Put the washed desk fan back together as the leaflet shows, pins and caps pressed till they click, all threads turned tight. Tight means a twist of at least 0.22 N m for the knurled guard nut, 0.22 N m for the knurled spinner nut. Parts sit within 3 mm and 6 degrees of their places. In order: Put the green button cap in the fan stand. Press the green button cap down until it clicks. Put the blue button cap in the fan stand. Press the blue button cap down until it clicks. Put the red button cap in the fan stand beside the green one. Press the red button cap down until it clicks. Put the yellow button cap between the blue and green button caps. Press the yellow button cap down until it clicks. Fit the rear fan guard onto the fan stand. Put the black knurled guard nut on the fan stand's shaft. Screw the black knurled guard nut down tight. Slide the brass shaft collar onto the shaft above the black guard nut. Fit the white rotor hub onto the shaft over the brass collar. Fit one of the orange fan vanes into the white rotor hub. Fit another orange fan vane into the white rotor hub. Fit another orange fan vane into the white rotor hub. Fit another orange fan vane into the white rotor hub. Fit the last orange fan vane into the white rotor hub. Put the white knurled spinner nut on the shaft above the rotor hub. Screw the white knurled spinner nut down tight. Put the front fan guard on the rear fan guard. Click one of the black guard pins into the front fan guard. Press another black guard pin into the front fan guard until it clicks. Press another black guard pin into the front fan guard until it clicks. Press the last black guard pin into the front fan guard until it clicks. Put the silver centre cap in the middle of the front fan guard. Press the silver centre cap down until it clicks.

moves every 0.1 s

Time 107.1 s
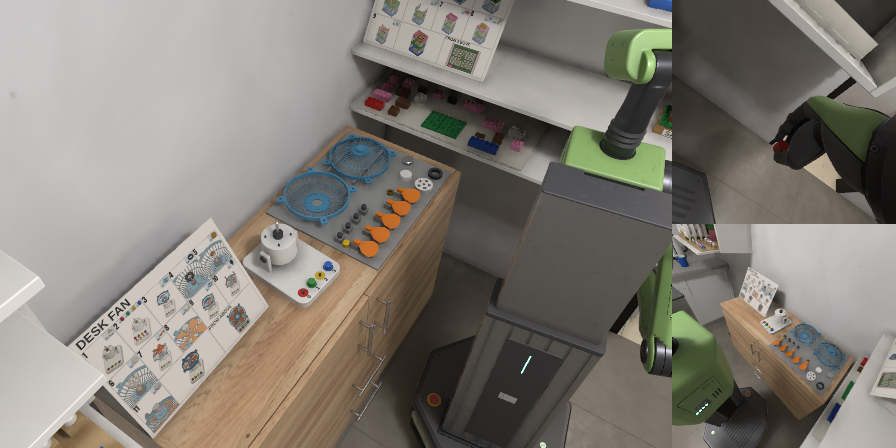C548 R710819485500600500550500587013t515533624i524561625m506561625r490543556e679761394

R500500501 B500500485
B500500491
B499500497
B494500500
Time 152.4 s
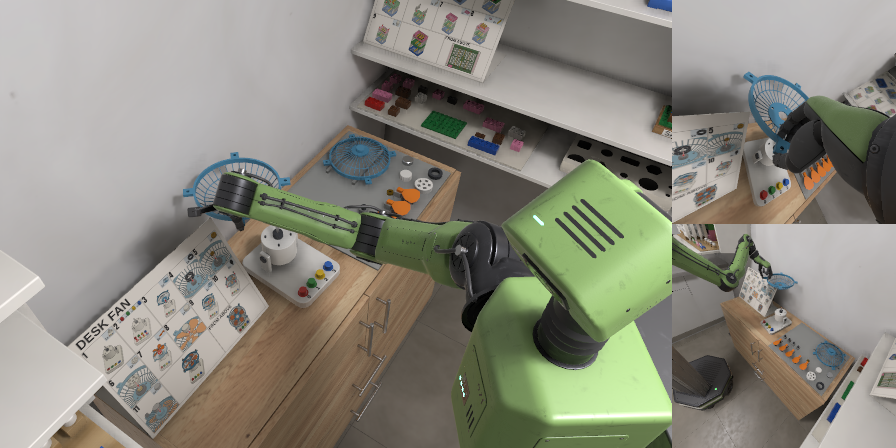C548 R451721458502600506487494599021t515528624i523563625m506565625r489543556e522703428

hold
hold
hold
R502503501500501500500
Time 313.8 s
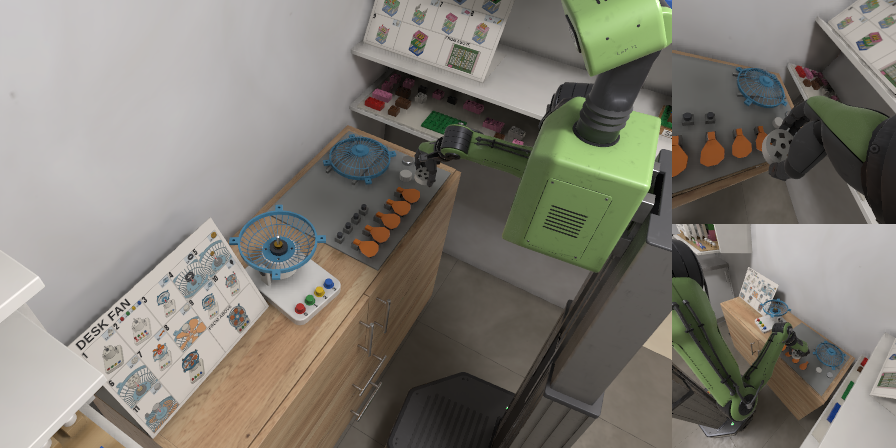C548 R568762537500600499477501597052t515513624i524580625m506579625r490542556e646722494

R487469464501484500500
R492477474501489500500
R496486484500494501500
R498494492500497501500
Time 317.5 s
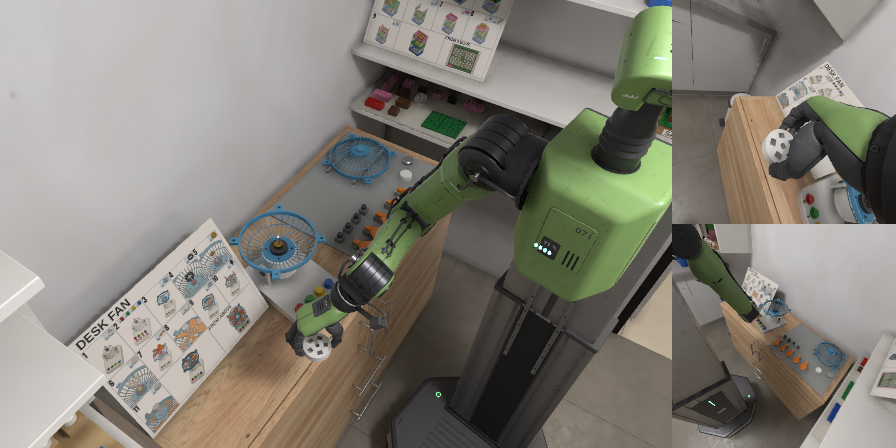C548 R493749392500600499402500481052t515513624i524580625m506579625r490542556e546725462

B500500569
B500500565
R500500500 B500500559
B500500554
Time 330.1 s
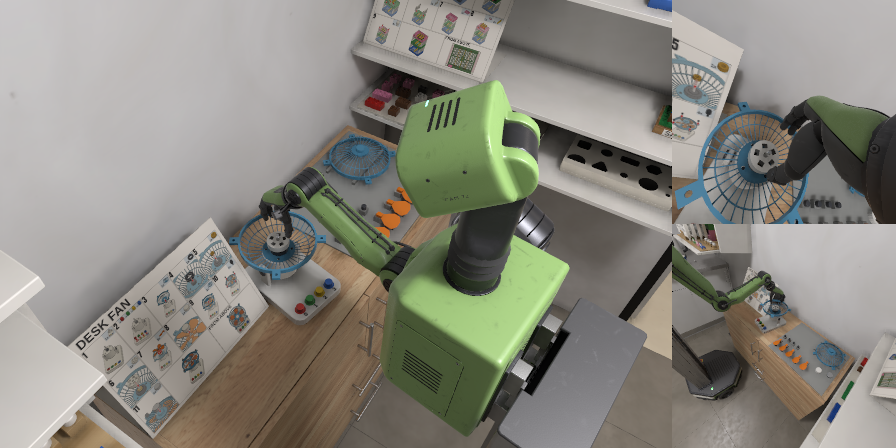C548 R468752485499600498438501579066t515506624i524587626m506587625r490540566e539724421

R516452516498513502500
R522449518498516502500
R525449518498518503500
R527449516498519504500
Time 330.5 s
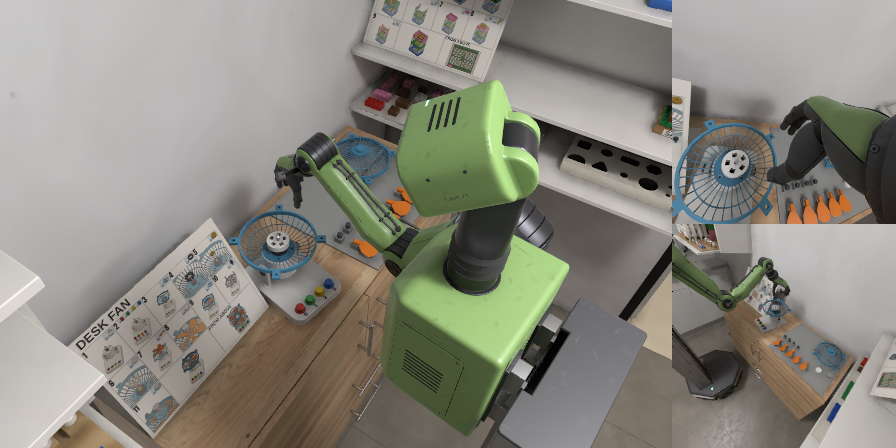C548 R477731492494600497459500591066t515506624i524587626m506587625r490540566e540720430

R528449513499520504500
R527454509499518504500
R524461506499516503500
R518473504499512502500
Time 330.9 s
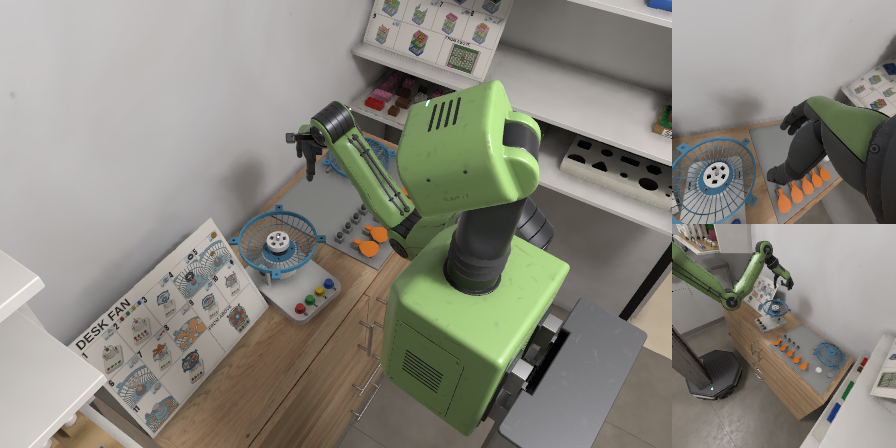C548 R487713495487599498483500599066t515506624i524587626m506587625r490540566e543714440

R512483502500508502500
R505492501
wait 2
R500500500
Rt501498500i499503500m500495499
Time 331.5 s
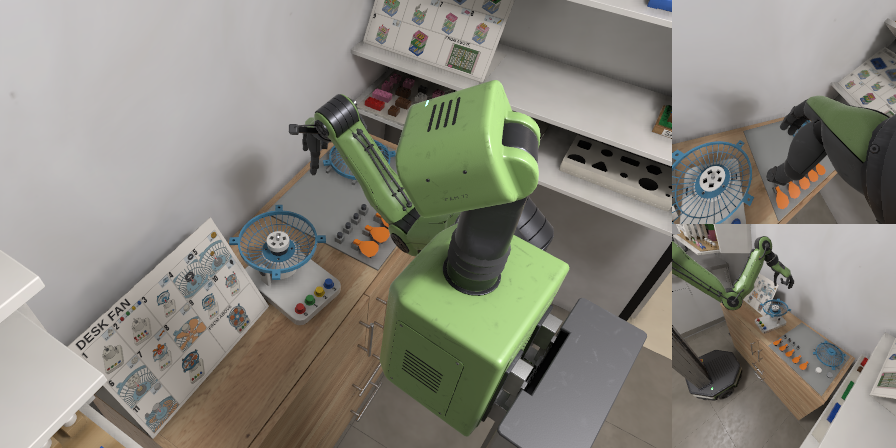C548 R489710496486599499488500599066t515506624i524587626m506587625r490540566e544713442

Rt500493500i496509500m499481490
Rt500487500i493514499m499461470
Rt500485499i493514498m500464455
Rt500489498i495509498m501479462
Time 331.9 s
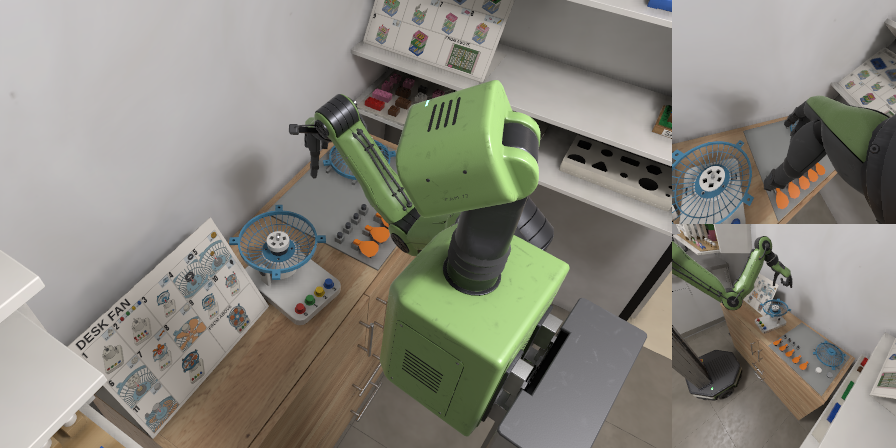C548 R489710496486599499488500599067t515493624i517602625m505549596r490540566e544713442

hold
Rm500499493
Rt500499500
hold
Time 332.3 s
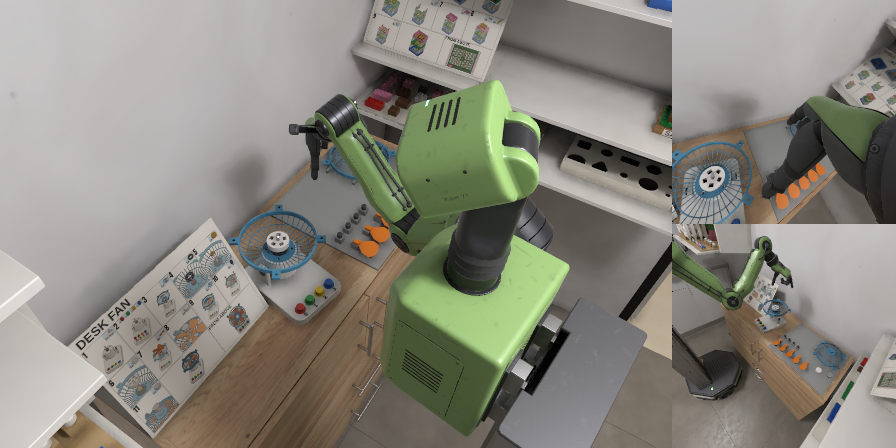C548 R489710496486599499488500599072t515488623i515606624m506544575r490540566e544713442

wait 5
R500500500
R500503500e499502500
R500508500e499508500
R500514500e499514501
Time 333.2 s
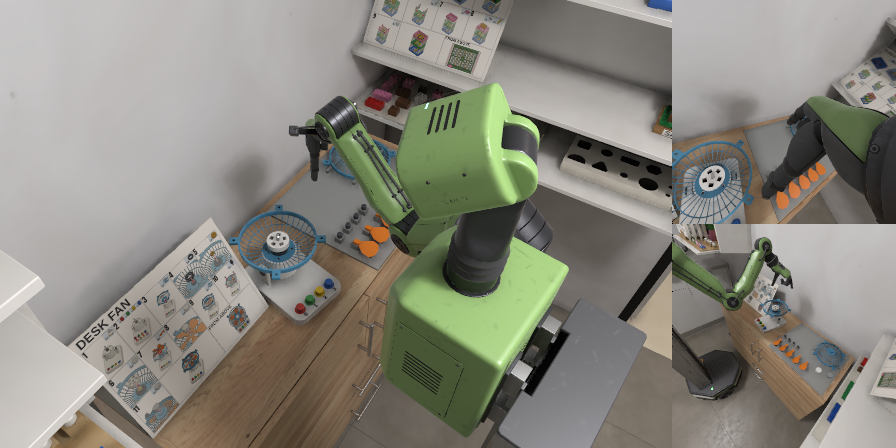C548 R489711496486599499488500599072t515488623i515606624m506543575r490540566e544714442

R500519500e499519500
R500524500e501522499
R500528500e502524498
R500525500e501523499
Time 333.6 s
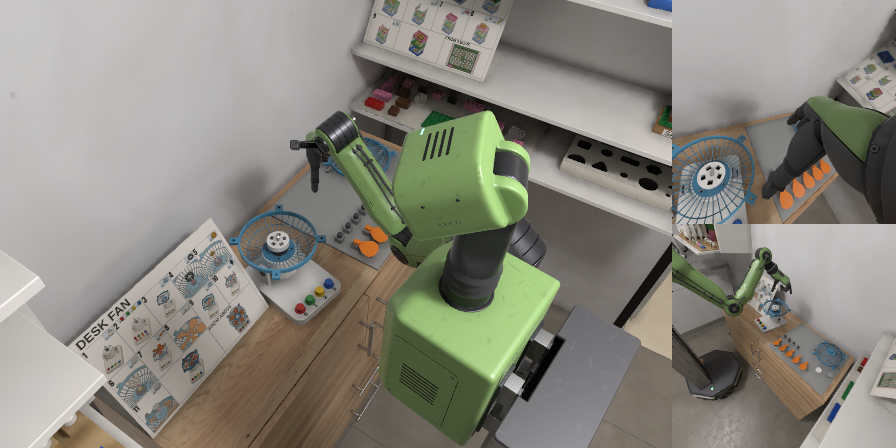C548 R489721496486599499488500599072t515488623i515606624m506543575r490540566e545723441

R500521500e499521500
R500520500e499520501
R500521499e500521500
R500522499e500521500
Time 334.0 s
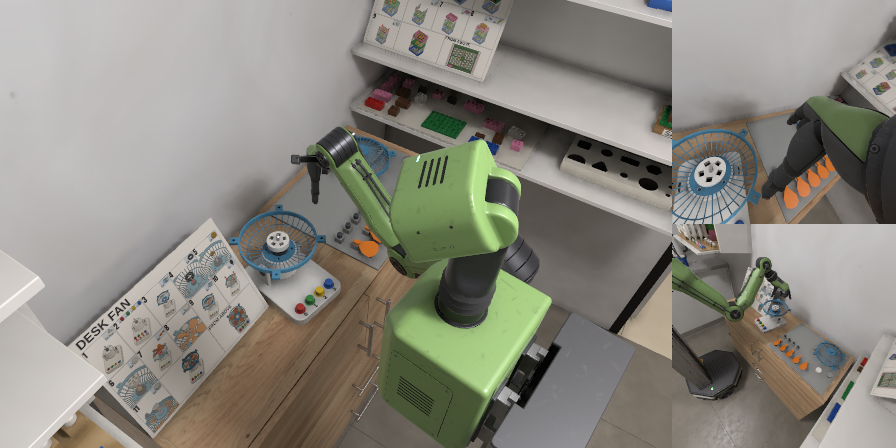C548 R490731496486599499488500599072t515488623i515606624m506543575r490540566e545733441

R500520500e499520501
R500522500e499521500
R500522500e500521500
R500521500e500521500
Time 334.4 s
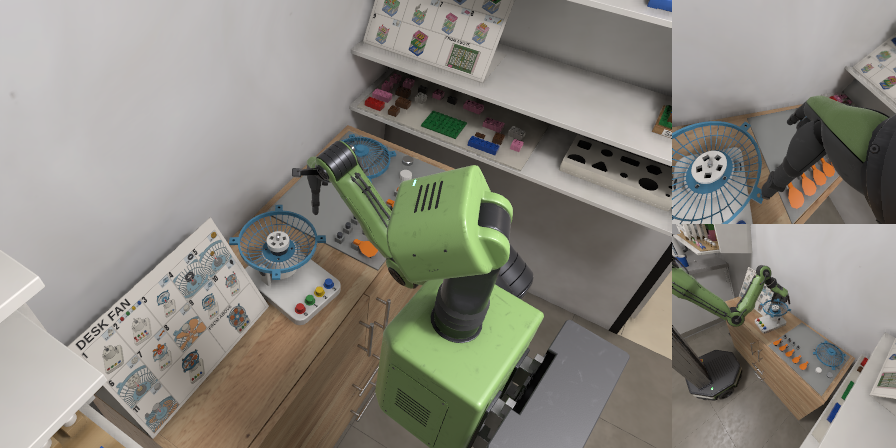C548 R490740496486599499488500599072t515488623i515606624m506543575r490540566e545742441

R500519500e499520501
R500520500e499521501
R500522500e499522500
R500522500e499522500
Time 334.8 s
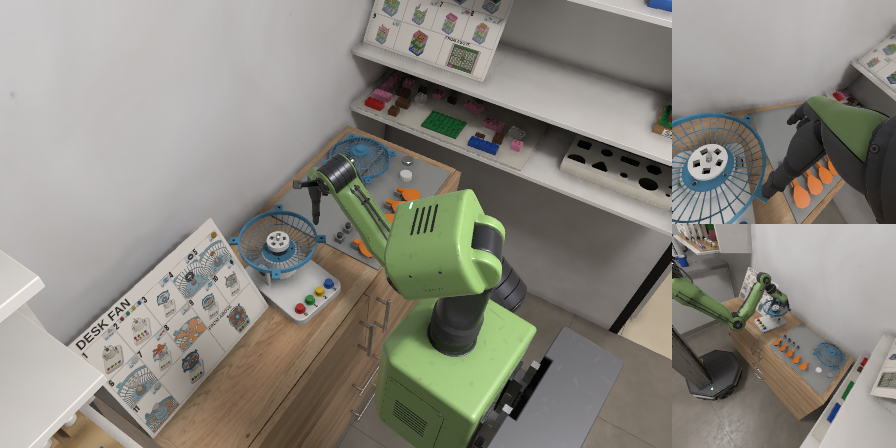C548 R490749496486599499488500599072t515488623i515606624m506543575r490540566e545751441

R500518500e498520501
R500512499e497516503
R500506499
hold
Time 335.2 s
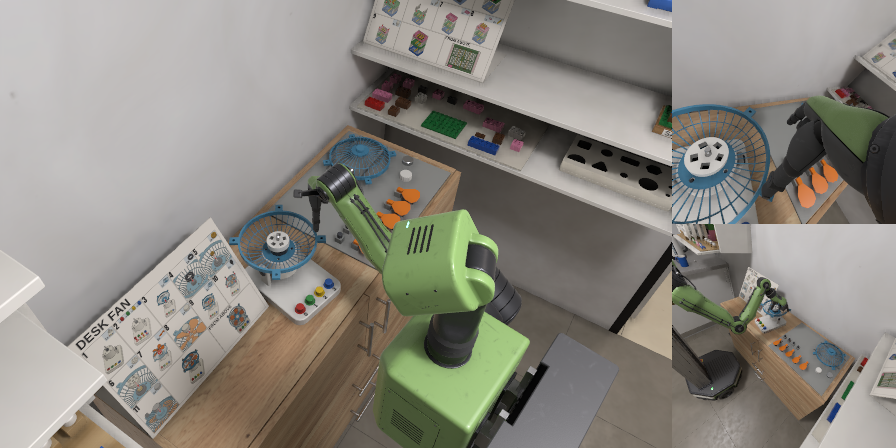C548 R490754496486599499488500599072t515488623i515606624m506543575r490540566e544758442

R500500500
hold
hold
hold
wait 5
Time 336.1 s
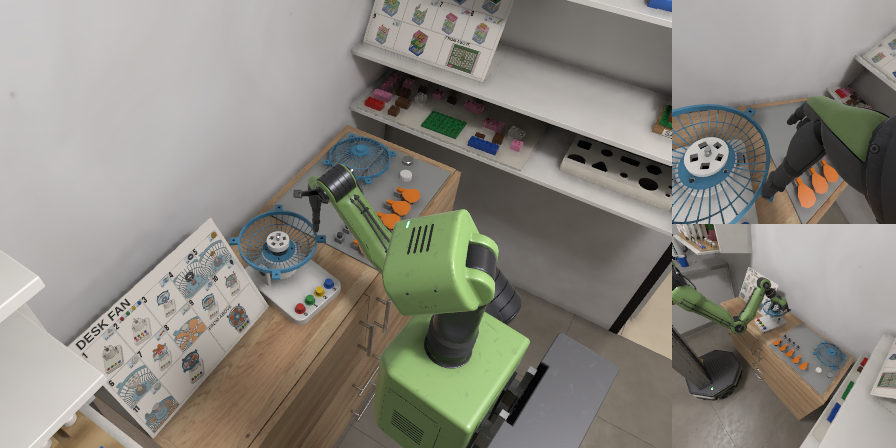C548 R490754496486599499488500599072t515488623i515606624m506543575r490540566e544757442

B500500502
B500500513
B500500530
R498500499 B500500543
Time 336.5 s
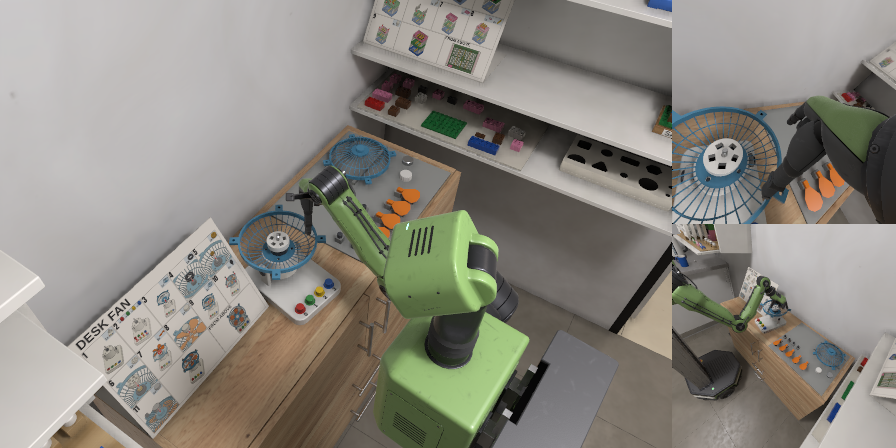C548 R482754492486599498482500598072t515488623i515606624m506543575r490540566e541757442

B500500544
B500500531
hold
R503500501
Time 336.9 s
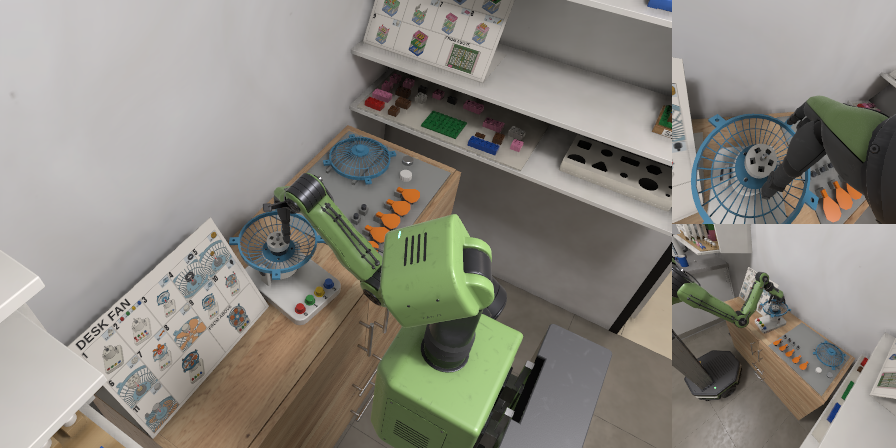C548 R470754486486599497475500597072t515488623i515606624m506543575r490540566e531757440

hold
hold
hold
R499500500
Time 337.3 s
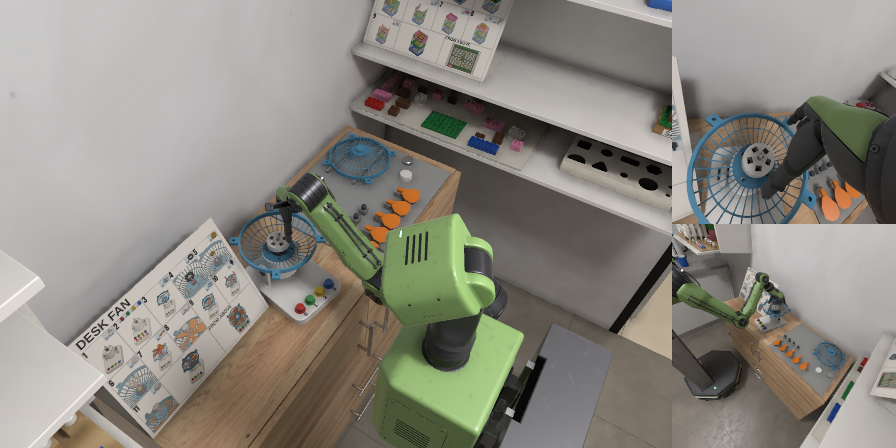C548 R471755487486599497475500597072t515488623i515606624m506543575r490540566e532758440

hold
hold
hold
hold
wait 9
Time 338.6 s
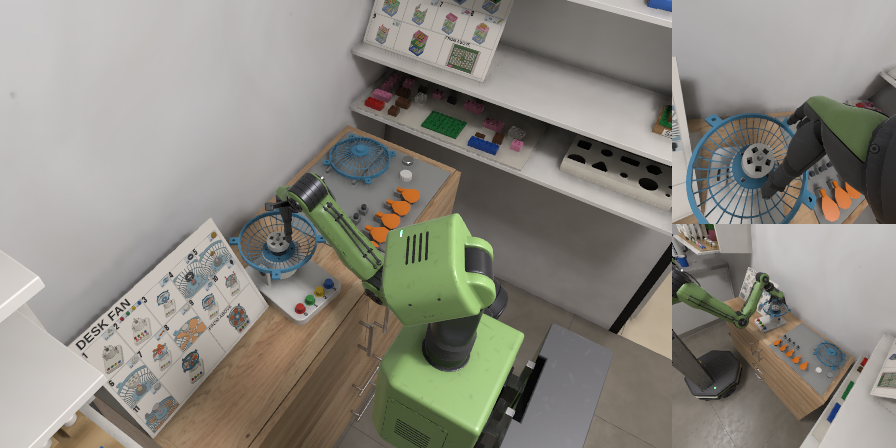C548 R471755487486599497475500597072t515488623i515606624m506543575r490540566e532757440

R505498502500502500500t500505502i500490502
R511497504500505500500t500512502i500483502
R524502509500510499500t500512501i500484501
R536509514501515499500t500511500i500489500
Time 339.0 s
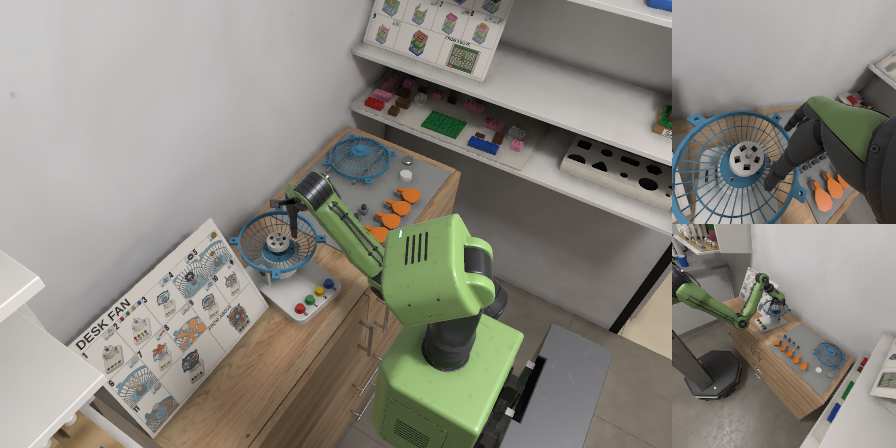C548 R478755490487599499486499599053t515498625i515589626m506543575r490540566e536757442

R547513518502519499500t500507500i500489500
R553514518504521499500i500488500
R556512517505522499500t500503498i500489500
R557510515506523499500t500508500i500488500
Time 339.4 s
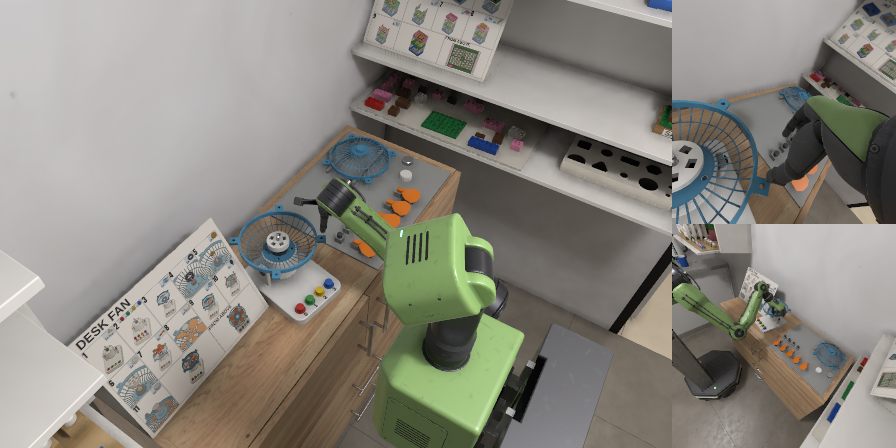C548 R497760496488599507513494599041t515504625i515577626m506543575r490540566e555758447

R556512514506524500500t500510500i500492500
R552518513505525501500t500511500i500494500
R541529511501526502500t500510500i500496500
R529539508496527503500t500510500
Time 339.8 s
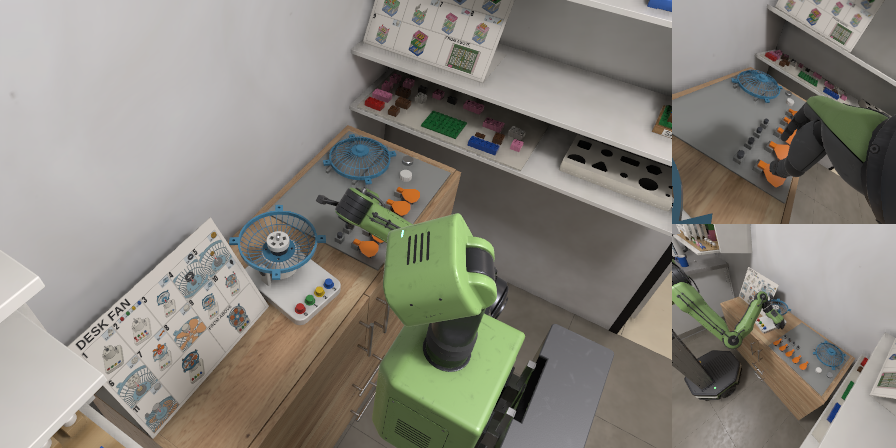C548 R518768502491598517547489587024t515517625i515568626m506543575r490540566e574755448

R516545504493524504500t500511500
R506544500492519504500t500503499i500495499m500500499
R502534499495510503500t500503500i500499500
R501521499498502501500t500502500
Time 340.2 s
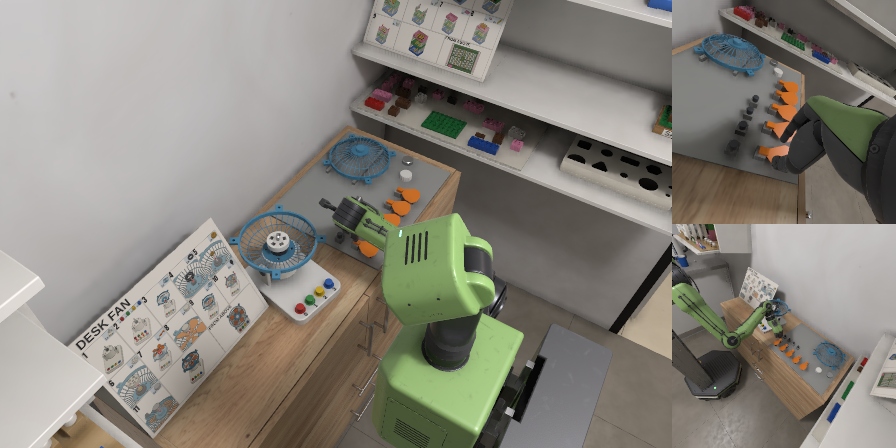C548 R522786503490599510570500572014t515525624i516565626m506543574r490540566e572759444

R501509499500498500500m500500501
hold
hold
hold
R500500500
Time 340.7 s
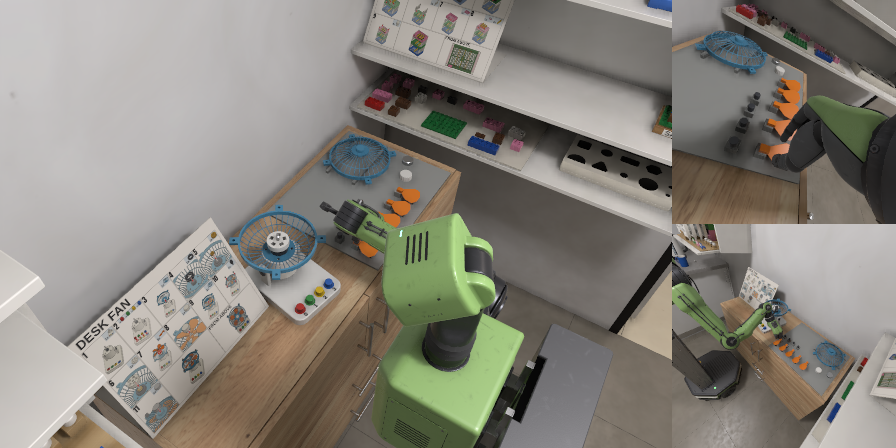C548 R522788502490599510568500573013t515527625i516566626m506543575r490540566e573760443

R499502502500499500500
R497505506500497500500
R495509509500495500500
R496513509500494500500
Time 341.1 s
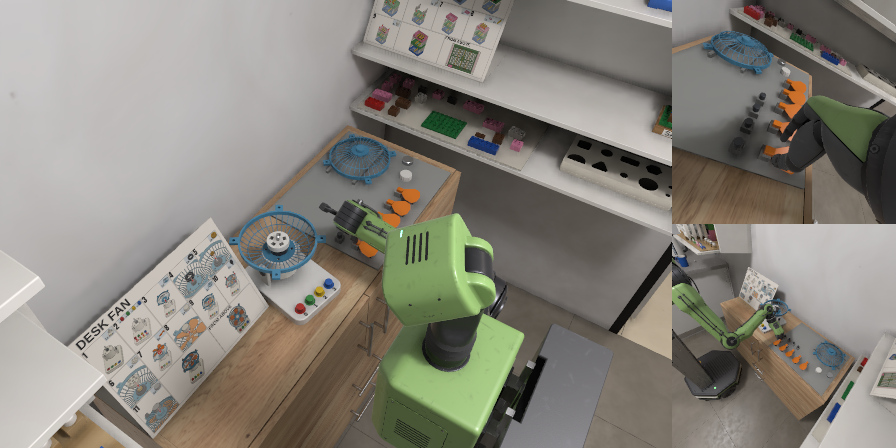C548 R521791505489599509565500576013t515527625i516566626m506543575r490540566e572760443

R497515506500494500500
R499516502500494500500
R500515500500495501500
R500513500500496500500
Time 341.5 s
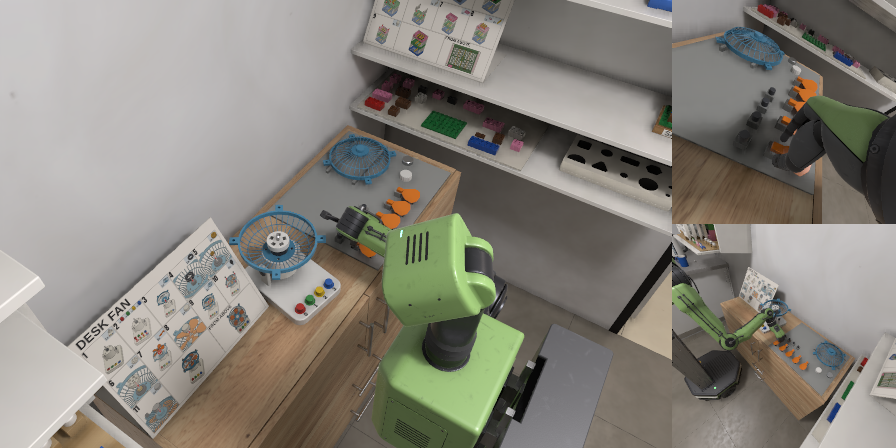C548 R521797506488599508558500581013t515527625i516566626m506543575r490540566e573761442

R500508500500497500500
R500504500
hold
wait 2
Rt500506500i500494500
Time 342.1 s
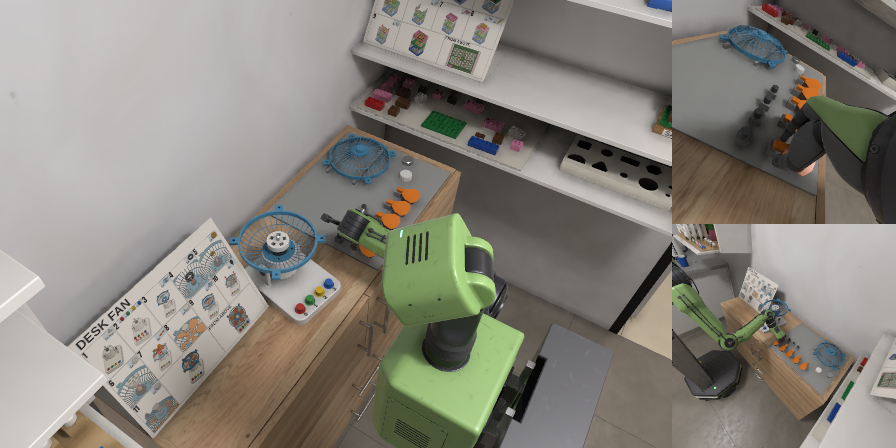C548 R521799506488599508557500582013t515527625i516566626m506543575r490540566e574761441

hold
Rt500506500i500493500
Rt500505500i500498499
R500500499t500504499i501493498m500500499
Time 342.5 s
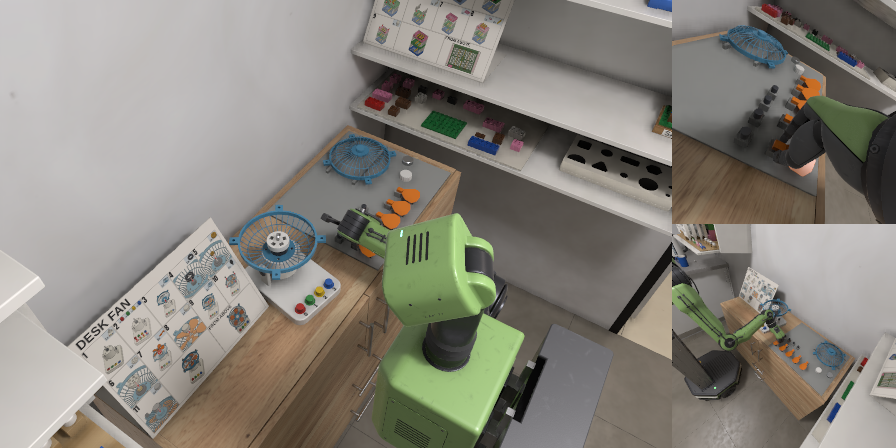C548 R521799506488599508557500582005t515532625i515562626m506543575r490540566e574761441

Rt500507498i501489497m500500498r500500498
R500497499500501500500m500500497r500500497
R499491499500503500500t500507498i501491498m500500497
R498481500500506500500t501509497i502490497m500500497r500500497
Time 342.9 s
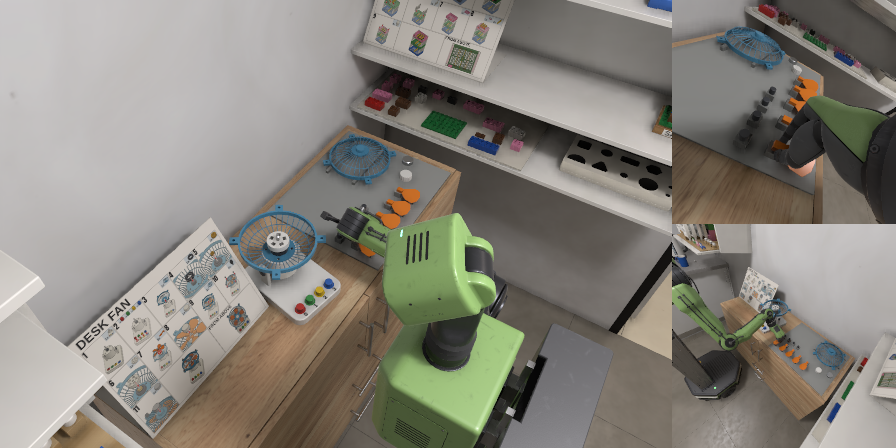C548 R521796506488599508559500581002t515534624i516559626m506543571r490540563e574761441

R498469499500510500500t501510497i502489497m500500497
R496456498501505499500t501512496i502488496m500500497r500500497
R492445497504493497500t501513496i502487495m500500497r500501498
R482443493504482497500t501514496i502486495m500500497r500501498
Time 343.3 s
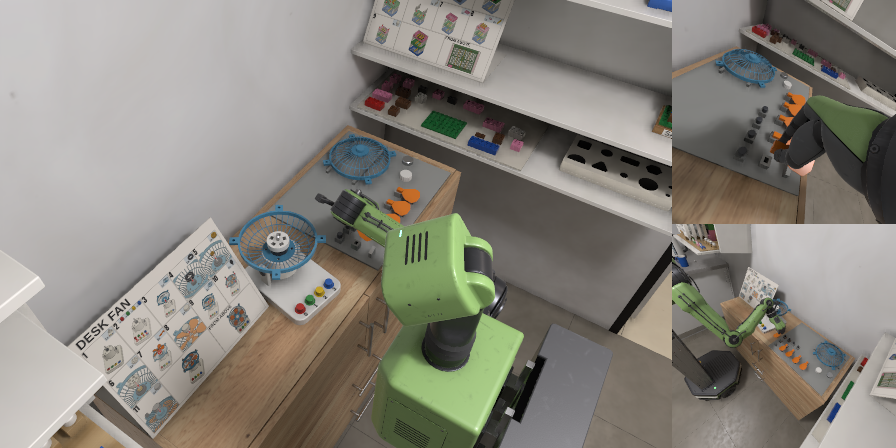C548 R518777505490599512558496581002t515534624i516558626m506544568r490541560e570757446

R470450487502475497500t501515495i502485494m500500497r500501498
R457460482499472498500t502516494i503484494r500501498
R448469479497472500500t502518494i503483494m500501498r500501498
R445474477496473501500
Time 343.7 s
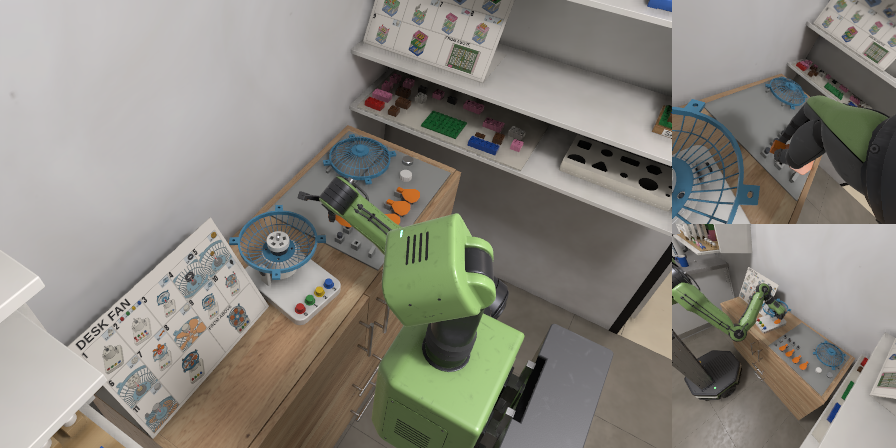C548 R500760498488599506522497597001t515535624i517558626m506544565r490542558e558757448

R445474476497473501500i502482493m500501498r500501498
R448475475499474501500
R451479476500475502500
R459493479500479501500
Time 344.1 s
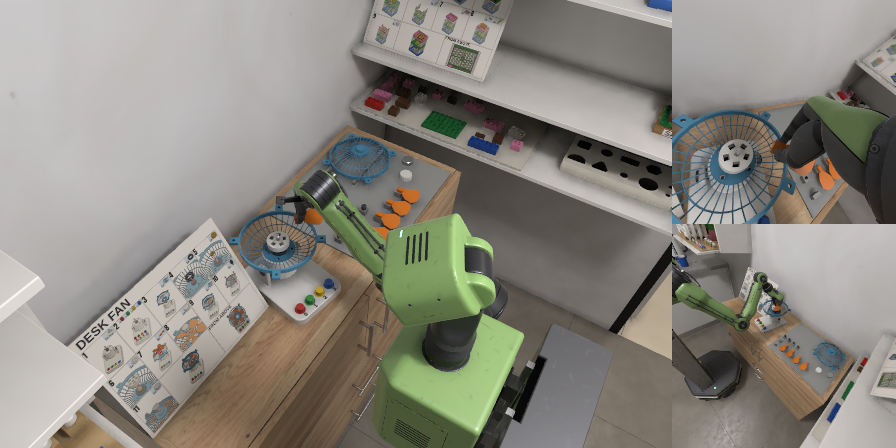C548 R479751488486599499485498599002t515535624i516558626m506545564r490543556e538757444

R470511485499486501500
R483522491498493500500
R493522496
R499515499
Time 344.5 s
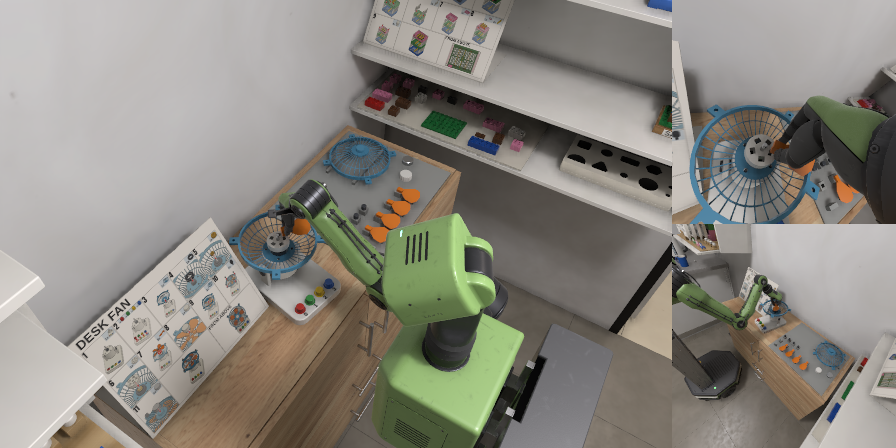C548 R473759484487599496476501597002t515535624i516558626m506545564r490543556e534760439

R500507499
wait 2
R500500500500500500500
R500500501
R500501502
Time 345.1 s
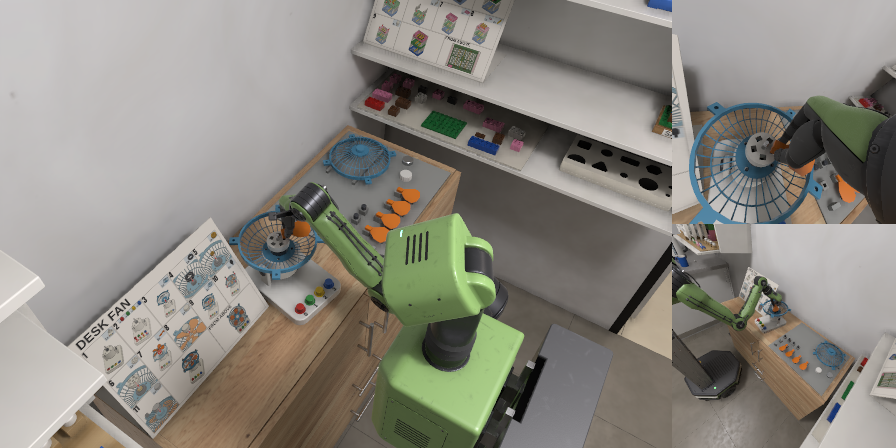C548 R473760484486599496476500597002t515535624i516558626m506545564r490543556e535761438

R500502502
R500503501
R501503500
R501502500
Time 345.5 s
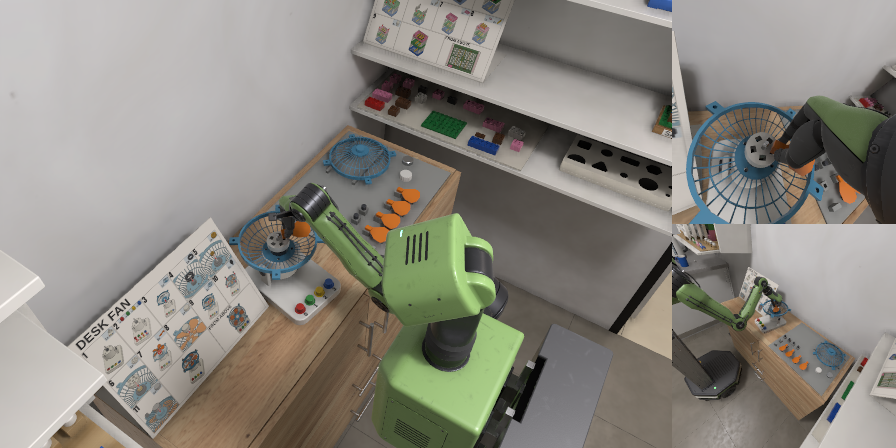C548 R473761485486599496476500597002t515535624i516558626m506545564r490543556e536761438

R500503500
R500504500500499499500
R500505500
R500505500
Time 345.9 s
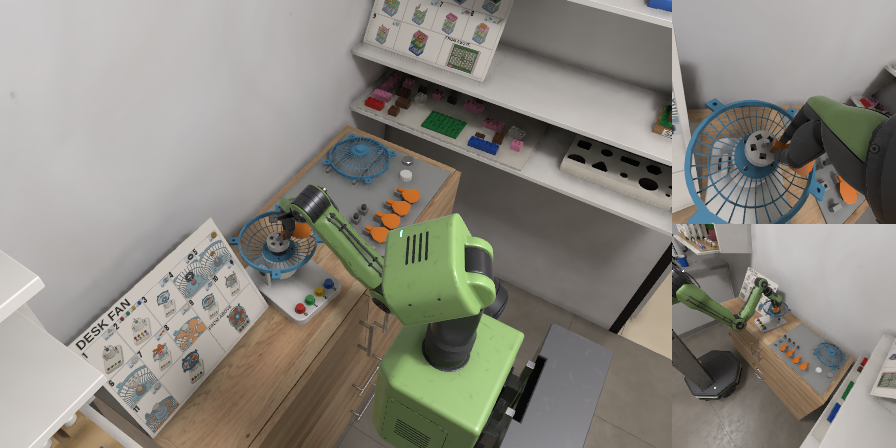C548 R473763485487599496475500597002t515535624i516558626m506545564r490543556e536762437

R500505499
R500505499
R500504500
R500503500
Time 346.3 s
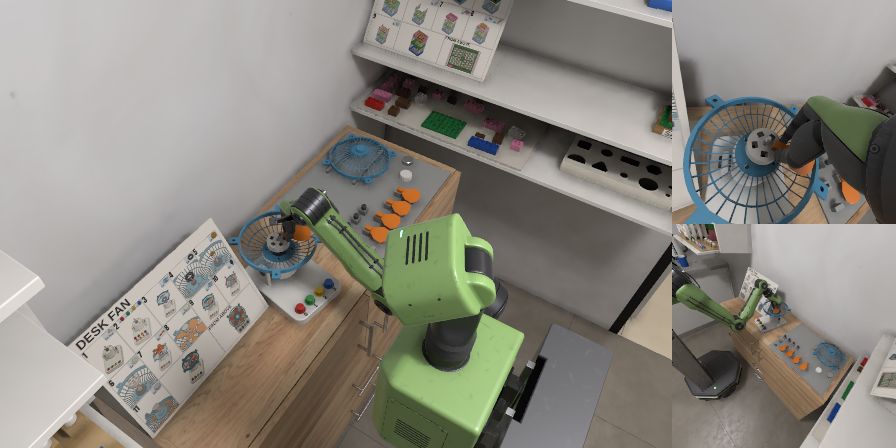C548 R473765485487599496475501597002t515535624i516558626m506545564r490543556e537762437

R500502500
Rt503516494m500500499
R499501500500500500500
hold
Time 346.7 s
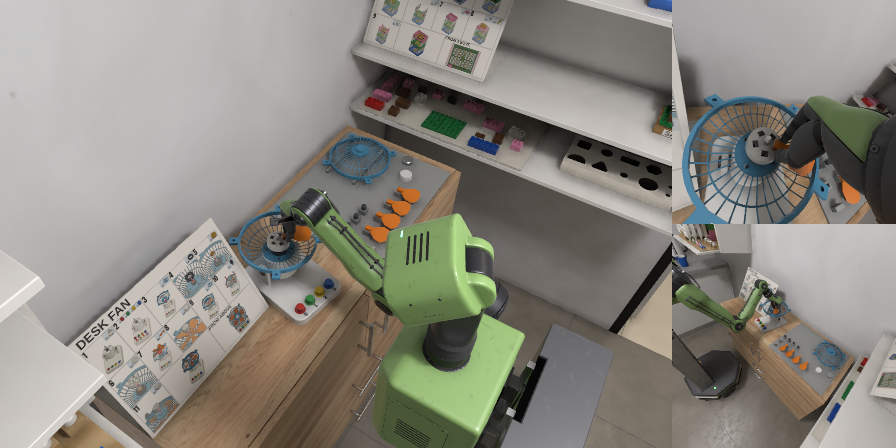C548 R473765485487599496475500597002t515535624i516558626m506545563r490543556e538763436

hold
Rt501508498i501491497
Rt500501500i500500501
R499502500t500499500i500502500
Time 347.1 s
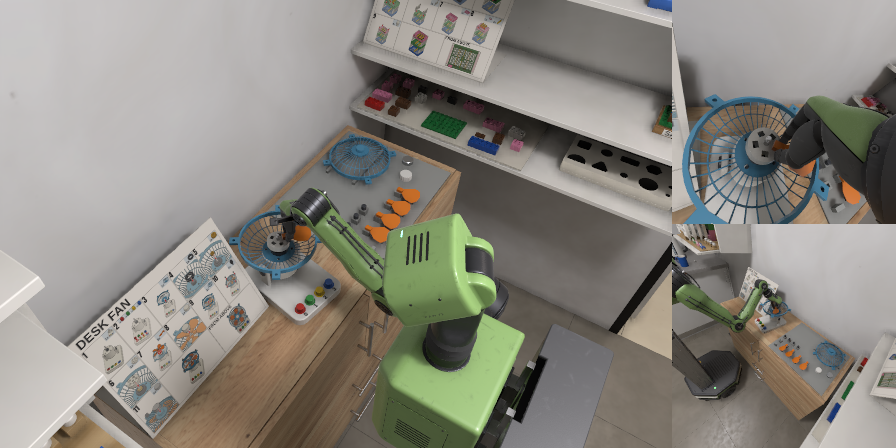C548 R473765485487599496475500597003t515534624i516559626m506545563r490543556e538763436

Rt500497500i500503500
Rt500496500i499503499
Rt500492500i499509499m500500502r500499502
Rt500491500i499509499m500497504r500498506
